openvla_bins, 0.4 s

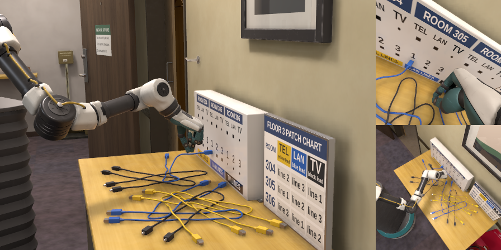R 9 75 1630, 1 94 34, 99 -6 12, 0, tips 15 39 124, 17 51 125, 6 44 69, -10 41 61, -22 40 55. Base. Camera 496, -2 -98 -19

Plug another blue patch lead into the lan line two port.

130 137 116 152 175 137 0 128 128 128 128 129 128 128 128 128 128 128 128 128 128 128 128 128 128
